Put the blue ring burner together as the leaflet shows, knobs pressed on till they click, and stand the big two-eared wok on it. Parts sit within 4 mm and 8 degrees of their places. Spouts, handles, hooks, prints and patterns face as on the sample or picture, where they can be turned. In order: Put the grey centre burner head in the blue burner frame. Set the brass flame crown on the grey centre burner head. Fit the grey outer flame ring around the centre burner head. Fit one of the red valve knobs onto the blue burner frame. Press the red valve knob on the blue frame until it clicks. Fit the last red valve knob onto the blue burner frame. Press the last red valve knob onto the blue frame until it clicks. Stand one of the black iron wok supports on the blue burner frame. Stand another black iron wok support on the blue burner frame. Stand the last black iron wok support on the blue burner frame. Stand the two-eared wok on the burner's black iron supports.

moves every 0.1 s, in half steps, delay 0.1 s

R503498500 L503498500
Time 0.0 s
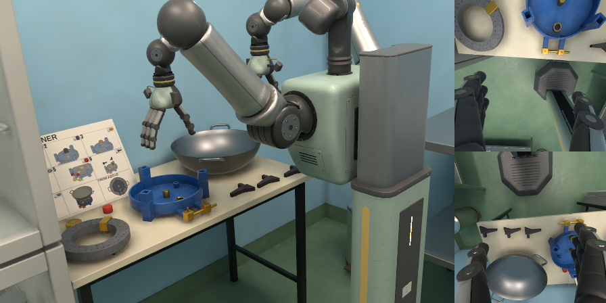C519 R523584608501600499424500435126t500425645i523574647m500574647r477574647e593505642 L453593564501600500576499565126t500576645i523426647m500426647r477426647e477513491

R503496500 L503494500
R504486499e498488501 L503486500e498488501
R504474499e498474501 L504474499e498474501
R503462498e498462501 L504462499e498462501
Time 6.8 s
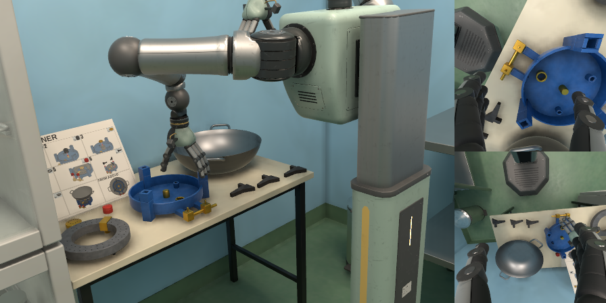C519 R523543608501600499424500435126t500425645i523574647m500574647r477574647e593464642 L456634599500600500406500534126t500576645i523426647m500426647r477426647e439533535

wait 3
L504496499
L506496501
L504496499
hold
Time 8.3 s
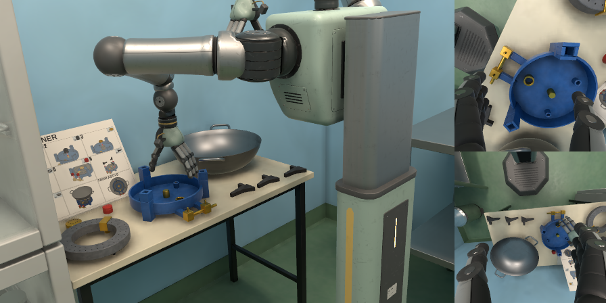C519 R510543607500600499424500435126t500425645i523574647m500574647r477574647e582464641 L443634598500600500406500533126t500576645i523426647m500426647r477426647e428533534

B529542502
B524534502
R517496500 B515521501
hold
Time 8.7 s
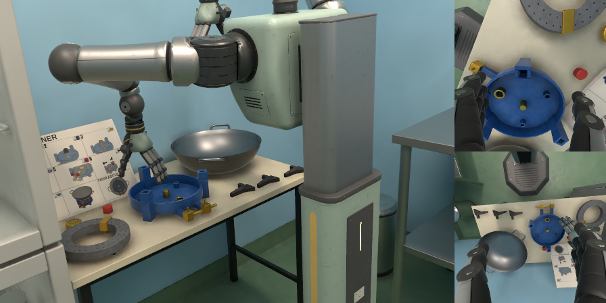C519 R486543604501600500425501434126t500425645i523574647m500574647r477574647e559464639 L420635594501600500405501532126t500576645i523426647m500426647r477426647e406533530

hold
hold
hold
hold
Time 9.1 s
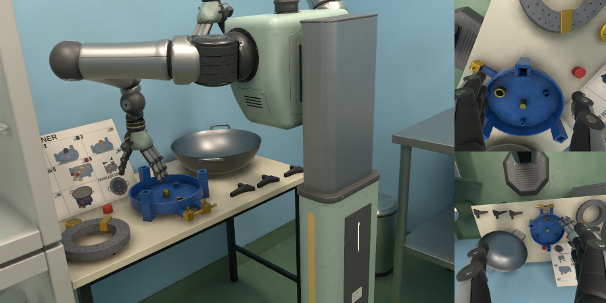C519 R489542605500600499425500434126t500425645i523574647m500574647r477574647e558464639 L422633595500600500406500533126t500576645i523426647m500426647r477426647e404533530

hold
hold
hold
hold
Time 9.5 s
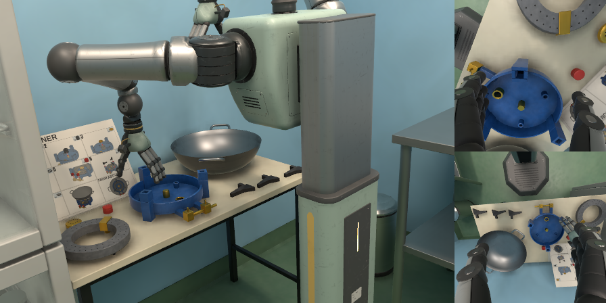C519 R486543604501600499425500434126t500425645i523574647m500574647r477574647e557464639 L420634594501600500405501533126t500576645i523426647m500426647r477426647e404533530

hold
R508508511500498500500t500501500i500499500m500499500r500499500 L492500496500490500500t500498500i500502500m500502500r500502500
R515522527t500505500i500495500m500495500r500495500 L477502492500478500500t500495500i500505500m500505500r500505500
R530540550500494500500t500508500i500492500m500492500r500492500 L459502488500460500500t500492500i500508500m500508500r500508500
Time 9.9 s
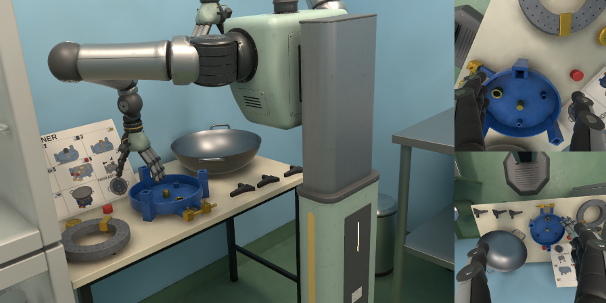C519 R488544606501600499425500434126t500425645i523573647m500573647r477573647e557464640 L419634594500600500404500528126t500574645i523427647m500427647r477427647e404533530

R543552568500492500500t500510500i500490500m500490500r500490500 L445502486500442500500t500490500i500510500m500510500r500510500
R551562579500492500500t500510500i500490500m500490500r500490500 L435504483500432500500t500490500i500510500m500510500r500510500
R553566585501490502500t500508500i500490500m500490500r500490500e550534555 L430504482501428502500t500492500i500510500m500510500r500510500
R553568585501490502500t500507499i500489499m500489499r500489499e551536549 L429506481501428502500t500493500i500511500m500511500r500511500
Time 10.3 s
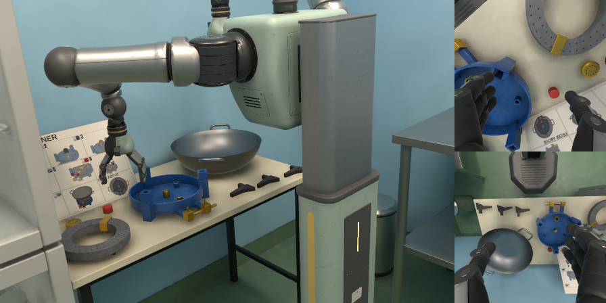C519 R496556621501600499429500429106t500437646i523560647m500560647r477560647e565470651 L406635591501600500401501484106t500563645i523440647m500440647r477440647e403535524

R551566582500490500500t500506499i500489499m500489499r500489499e549540546 L429506478500428500500t500494500i500511500m500511500r500511500
R552566584500490500500t500506500i500489500m500489500r500489500e548544544 L427506479500426500500t500493500i500511500m500511500r500511500
R550566585500490500500t500507499i500490500m500490500r500490500e548544542 L429508481501426502500t500493500i500510500m500510500r500510500
R550566585501492502500t500508499i500489500m500489500r500489500e546546538 L431512481501428502500t500492499i500504500m500504500r500504500
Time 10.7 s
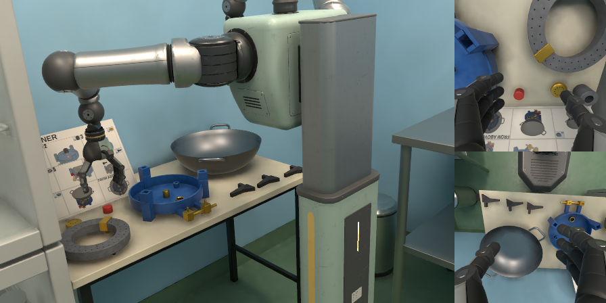C519 R507571640500600499435499424086t500444645i523547646m500547646r477547646e577479661 L390637586501600500425501434086t500556646i523453647m500453647r477453647e403537520

R550566585503492500500t500510500i500489500m500489500r500489500e545548534 L431514481500428500500t500491499i500504500m500504500r500504500
R553568585502490499500t500510500i500490500m500490500r500490500e545548531 L431518481500426500500t500491500
R552566584500490500500t500510500i500495500m500495500r500495500e542548526 L433524483501428502500t500493500i500506499m500506499r500506499
R549566583501490502500t500510500i500496500m500496500r500496500e542548524 L433524483501428502500t500501500i500501500m500501500r500501500
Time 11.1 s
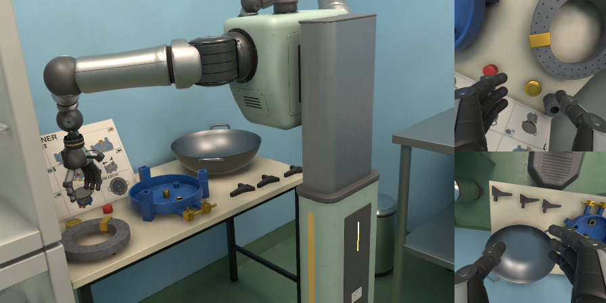C519 R518586659501600499440499420063t500454645i523535646m500535646r477535646e587489669 L374641582501600500471500404072t500547645i523458647m500458647r477458647e403540521

R550568585503490500500t500510500e540550520 L431526481501428502500t500499500
R550566585503492500500t500504500i500497500m500497500r500497500e535550517 L433526483501428502500t500496499i500501500m500501500r500501500
R549564583501492502500t500516497i500490498m500490498r500490498e533560518 L434526481498428501500t500497500i500499500m500499500r500499500
R547564580501490502500t500502500i500499500m500499500r500499500e533562518 L437524482500430500500
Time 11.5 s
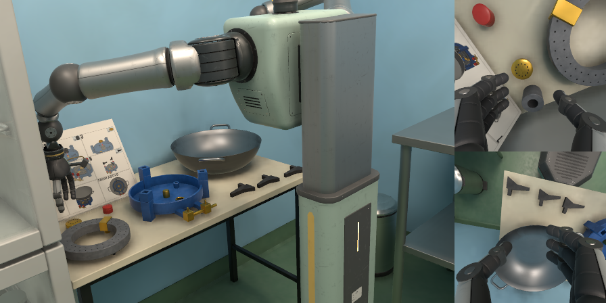C519 R528601677500600499446499416051t500463645i523532646m500532646r477532646e597500673 L359647578501600500525500403068t500544645i523459647m500459647r477459647e404545526

R545560574502490499500t500503500i500500501m500500501r500500501e527564517 L441522484501436502500
R535542554502494499500t500498501i500505501m500505501r500505501 L455516486500452503500
R522526533i500503500m500503500r500503500 L471510491498470501500
R511510514503498500500 L488502494500486500500
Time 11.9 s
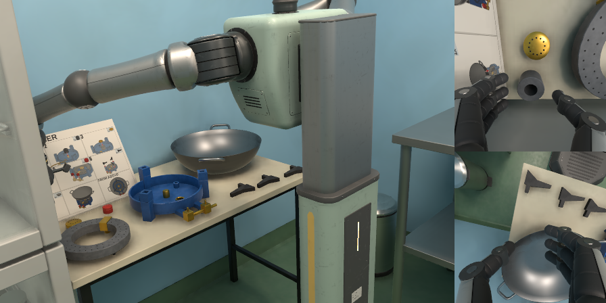C519 R536613692500600499451499413046t500467645i523531647m500531647r477531647e604513677 L348652575501600500563500422068t500544645i523458647m500458647r477458647e406552538

hold
hold
hold
L503498498
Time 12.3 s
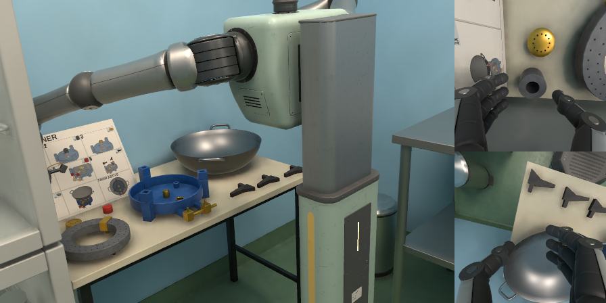C519 R537613693500600500451500413048t500467645i523532646m500532646r477532646e605514677 L346652574501600500566500424068t500544645i523458647m500458647r477458647e408553543

hold
L505506496
L506520491500500503500
L506534488
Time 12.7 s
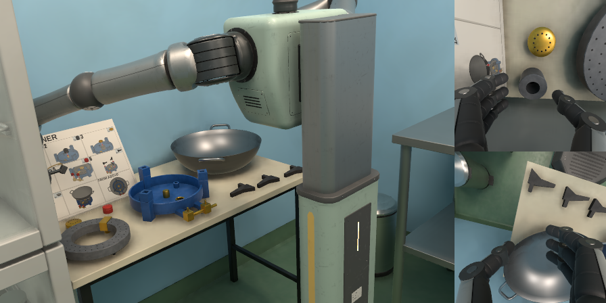C519 R537613693500600500451500413048t500467645i523532646m500532646r477532646e605514677 L346654574500600500565500424068t500544645i523458647m500458647r477458647e408554544

L506542491
L505540496t500497500i500503500m500503500r500503500e521536539
L506536498t500493500i500507500m500507500r500507500e524536539
L503524498t500490500i500510500m500510500r500510500e521528532
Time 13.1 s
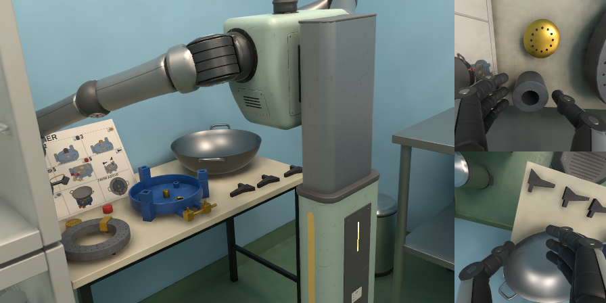C519 R537613693500600500451500413048t500467645i523532646m500532646r477532646e605514677 L346663572500600500565500424065t500542645i523460647m500460647r477460647e410560547

R502498499 L503508498t500489500i500511500m500511500r500511500
Lt500488500i500511500m500511500r500511500
Lt500492498i500504499m500504499r500504499
Lt500479493i500508497m500510497r500508497
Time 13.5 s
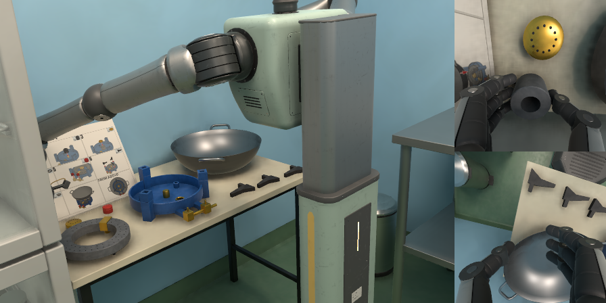C519 R537613693500600500451500413048t500467645i523532646m500532646r477532646e605514677 L346665573499600500565500424049t500534646i523472647m500468647r477472647e413563550

L506490498t500467487i500513496m500519495r500513496
L507474500t500467486i500513496m500523494r500514496e480472470
L520460503500504500500t500466485i500516496m500528492r500517495e468456439
L538454512500510500500t500467486m500529492e471454427
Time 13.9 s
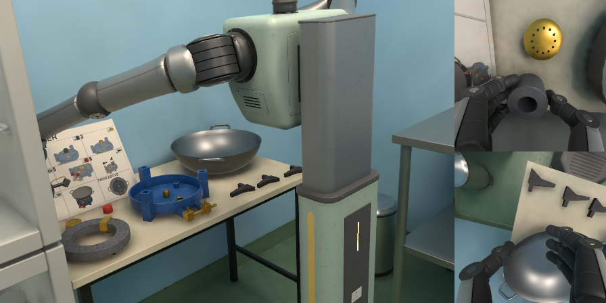C519 R537614693500600500451500413048t500467645i523532646m500532646r477532646e605514677 L347663573499600499565500424046t500529644i523475645m500466647r477474645e411560547

L553450521501512502500r500517495
L572446534501518502500
L590442545500524500500
L601440552502526499500
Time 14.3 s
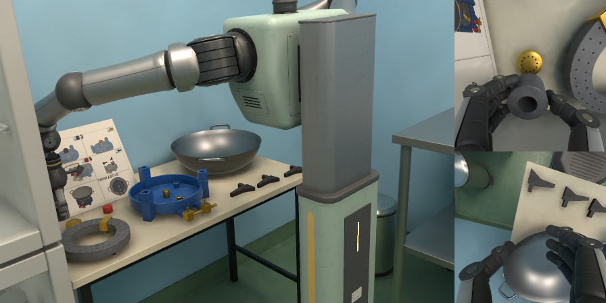C519 R537613693500600500451500413048t500467645i523532646m500532646r477532646e605514677 L359653579498600500556501417046t500529644i523476645m500466647r477475645e405551530

L602440551502526499500
L602444551499526498500e499474508
L604452550499526498500e499466523
L606466553500526500500e500464537
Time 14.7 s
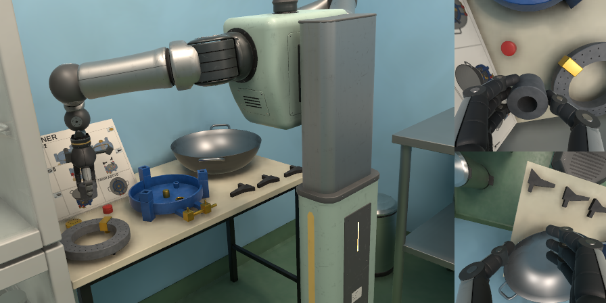C519 R537613693500600500451500413048t500467645i523532646m500532646r477532646e605514677 L381641591499600500539500408046t500529644i523476645m500466647r477475645e404545525

L608482552500526500500e503470548
L609502554499528498500e508492558
L606516553499526498500e513508568
L606526553502526499500e515518568
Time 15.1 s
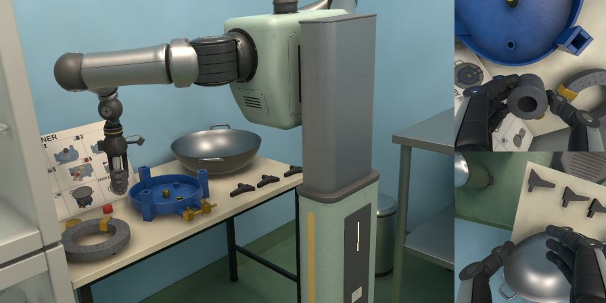C519 R537613693500600500451500413048t500467645i523532646m500532646r477532646e605514677 L404640603499600500520500402046t500529644i523476645m500466647r477475645e404540534

L606530553502526499500e521524572
L601532550500524500500e526524575
L597526550500524500500e531524576
L577522537500518500500e528518561
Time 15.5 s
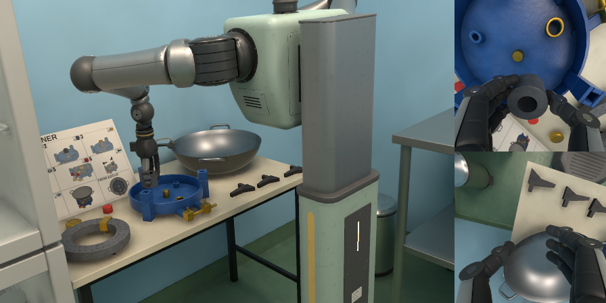C519 R537613693500600500451500413048t500467645i523532646m500532646r477532646e605514677 L426647615499600500501500400046t500529644i523476645m500466647r477475645e409544549

R500498497 L549512523502512499500
L523504508
hold
hold
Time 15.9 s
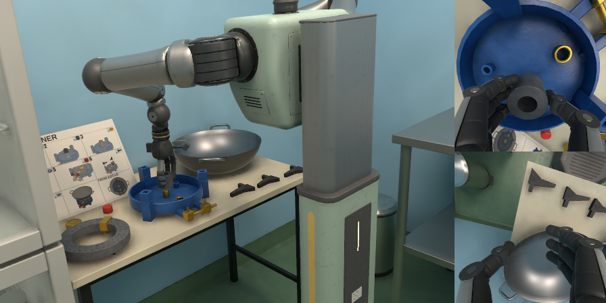C519 R537614693500600500451500413048t500467645i523532646m500532646r477532646e605514677 L436650620499600500493500400046t500529644i523476646m500466647r477475645e413547558

hold
hold
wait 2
L498496497
hold
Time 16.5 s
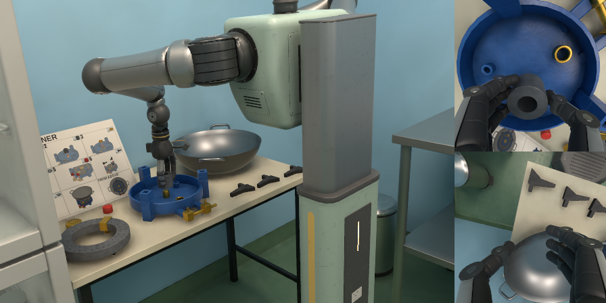C519 R537613693500600500451500413048t500467645i523532646m500532646r477532646e605514677 L436650620500600500493500400046t500529644i523476646m500466647r477475645e413547558

hold
hold
L499504498503500498500
L499514498505500496500
L498522497505500496500
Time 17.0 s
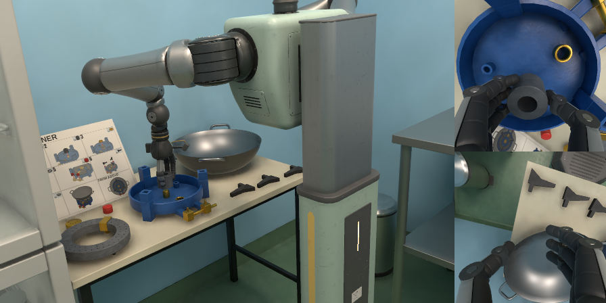C519 R537613693500600500451500413048t500467645i523532646m500532646r477532646e605514677 L435651620500600501493501400046t500529644i523476646m500466647r477475645e412547558

L498524497
L500524497
L502522499
L502520499
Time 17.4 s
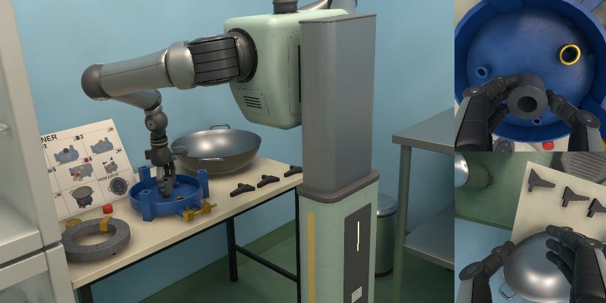C519 R537613693500600500451500413048t500467645i523532646m500532646r477532646e605514677 L435657620502600503493503400046t500529644i523476646m500466647r477475645e412551557

L502516499
L500508497t500467487i500516494m500529491r500516496
hold
L500498497
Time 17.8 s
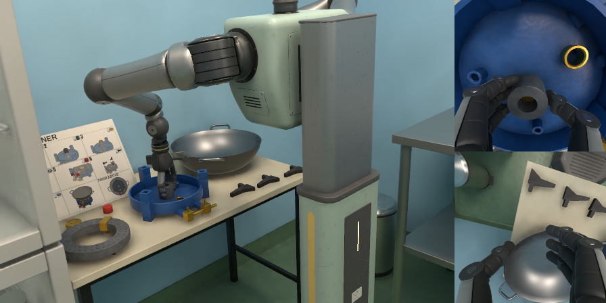C519 R537613693500600500451500413048t500467645i523532646m500532646r477532646e605514677 L435661620502600503493503400046t500529644i523476645m500466647r477475645e413554557

hold
L500500497t500475491i500512496m500522494r500512497
L500500497500502500500t500491498i500504499m500508499r500504499
L499498496500504500500t500501500i500499500m500499500r500499500
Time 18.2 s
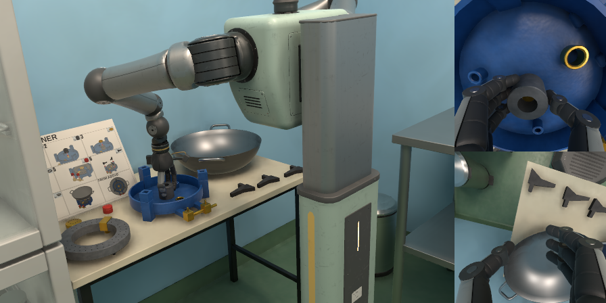C519 R537613693500600500451500413048t500467645i523532646m500532646r477532646e604514677 L435661621501600503493503400046t500530644i523476645m500466647r477475646e413554557

hold
Li500499500m500499500r500499500
L500498497t500501500
Lt500502500i500497500m500498500r500497500
Lt500507500i500490500m500494499r500490500
Lt500512500i500484500m500490499r500484500
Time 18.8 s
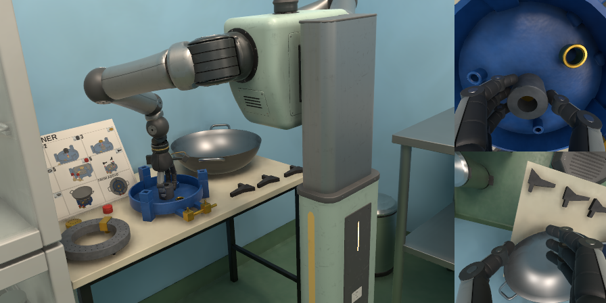C519 R537613693500600500451500413048t500467645i523532646m500532646r477532646e604514677 L435661620501600503491503400052t500533644i523473645m500463647r477472646e413553557

Lt500509501i500489501m500494500r500488501
Lm500498501r500495501
Lm500502500
Lm500503500
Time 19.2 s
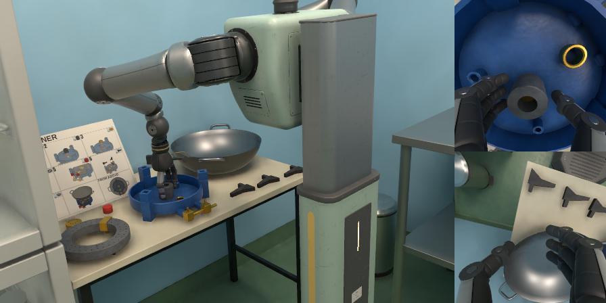C519 R537613693500600500451500413048t500467645i523532646m500532646r477532646e604514677 L435661620501600503491503400068t500543645i523459646m500457647r477459647e413553557

L500496497
L500484497
L496468495m500501500
L484458489
L466454481500496500500e484468475
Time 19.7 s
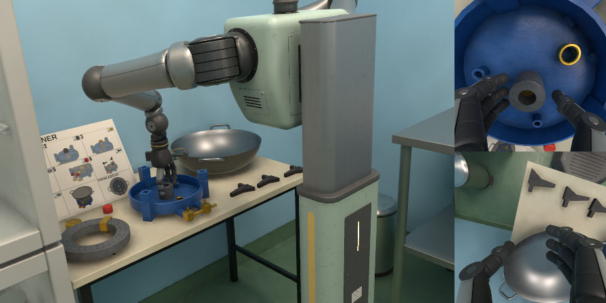C519 R537613693500600500451500413048t500467645i523532646m500532646r477532646e604514677 L435656620501600503491503400067t500543645i523459646m500458647r477459647e413552556

L438464466500492500500e479466461
L412476455500490500500e477478445
L401484446497490500500e479486441
L398486446497488500500e484488447
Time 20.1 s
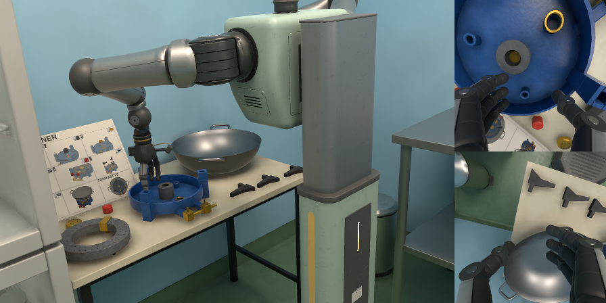C519 R537613693500600500451500413048t500467645i523532646m500532646r477532646e604514677 L420649612501600503497503400067t500543645i523459646m500458647r477459647e408546547

L399492448498488501500e487490455
L399496448498490501500
L399506448498490501500
L399512448498488501500
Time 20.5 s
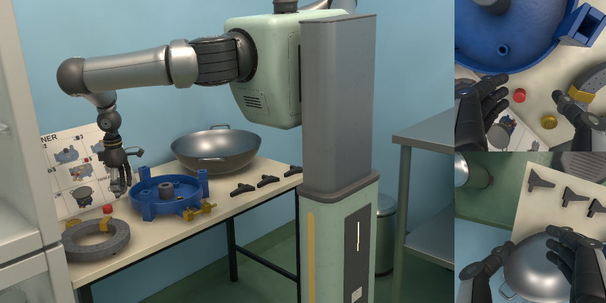C519 R537613693500600500451500413048t500467645i523532646m500532646r477532646e604514677 L397648601501600501505501400067t500543645i523459646m500458647r477459647e405543536

L402520448498488501500
L404524451498488501500
L408524453498490501500e503508510
L416522457498490501500
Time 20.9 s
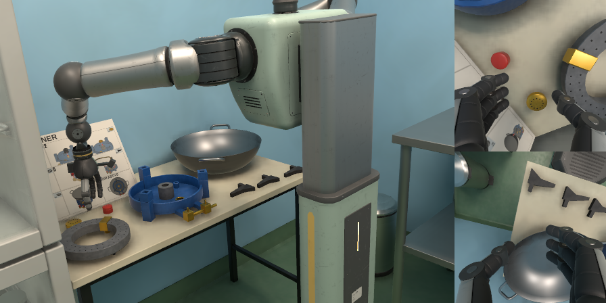C519 R537613693500600500451500413048t500467645i523532646m500532646r477532646e604514677 L375653590501600500514500401067t500543645i523459646m500458647r477459647e404545531

L437514469501492502500
L465510479
L483502490
hold
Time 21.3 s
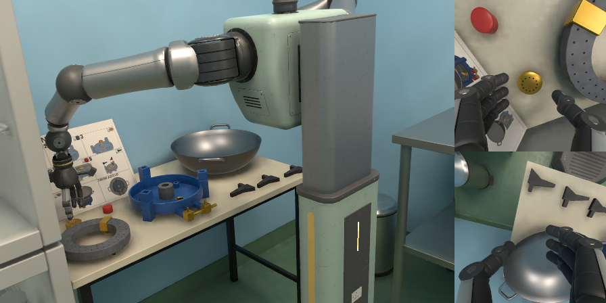C519 R537613693500600500451500413048t500467645i523532646m500532646r477532646e604514677 L363656583500600501518500402067t500543645i523459646m500459647r477459647e405547533

L502498499498498501500
hold
L502498499500500500500
hold
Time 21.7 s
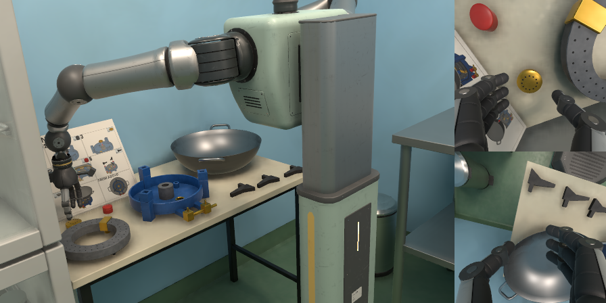C519 R537613693500600500451500413048t500467645i523532646m500532646r477532646e604514677 L363656583500600500519500402067t500543645i523459646m500458647r477459647e405547534

L502500499
L502512499
L503526500
L503536500
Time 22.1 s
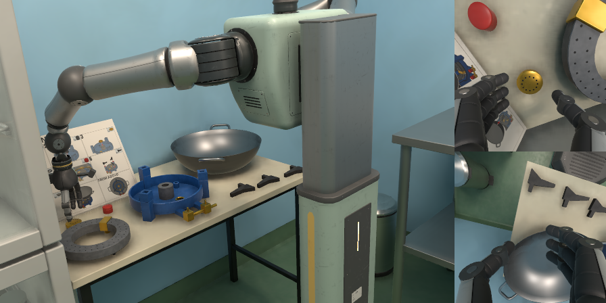C519 R537613693500600500451500413048t500467645i523532646m500532646r477532646e604514677 L363658583500600500519500402067t500543645i523459646m500458647r477459647e405548534

L503538500t500498500i500502500m500502500r500502500
L503534498t500495500i500505500m500505500r500505500
L503526498t500491500i500509500m500508500r500508500
L502514499t500489500i500511500m500510500r500510500
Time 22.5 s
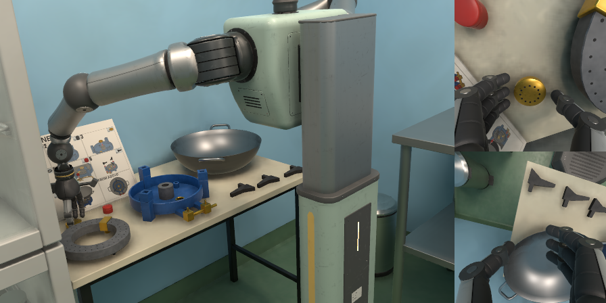C519 R537613693500600500451500413048t500467645i523532646m500532646r477532646e604514677 L363667583500600500519500402062t500541645i523462646m500461647r477462647e406553537

Lt500488500i500511500m500512500r500511500
Lt500496500i500502500m500502500r500502500
Lt500488497i500504499m500506499r500505499
L502496499t500478493i500508498m500512497r500509497
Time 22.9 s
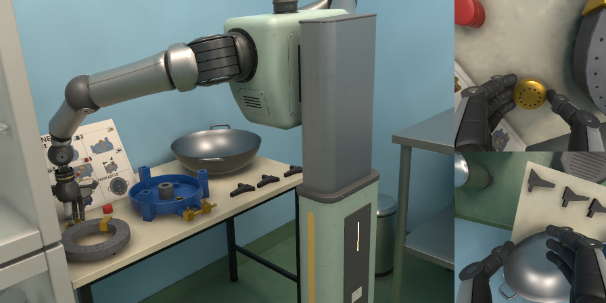C519 R537613693500600500451500413048t500467645i523532646m500532646r477532646e604514677 L363668583500600500519500402049t500533645i523471647m500467647r477471647e407555538

L502484499t500475491i500511497m500516496r500512497
L507468500t500478492m500519495
L527454510501506502500t500476492i500510498m500524495r500514497
L548446522500514500500m500524494
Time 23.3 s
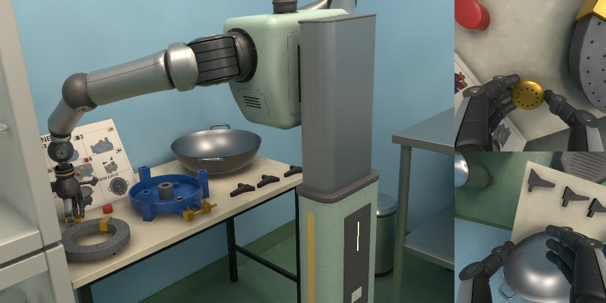C519 R537613693500600500451500413048t500467645i523532646m500532646r477532646e604514677 L364664584500600500518500402046t500529644i523476645m500465647r477473646e406553536

L571440532500518500500e491460492
L584436540500520500500
L591436542500522500500
L591440542500524500500
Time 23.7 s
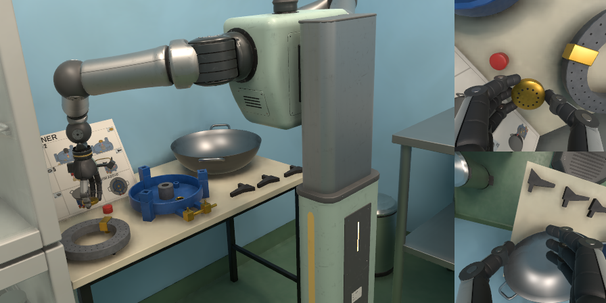C519 R537613693500600500451500413048t500467645i523532646m500532646r477532646e604514677 L380651592500600500504500400046t500529644i523477646m500466647r477474646e404544532

L595448544500524500500
L597458548500524500500e505482536
L601478550498524501500e509488556
L602496551500524500500e512500563
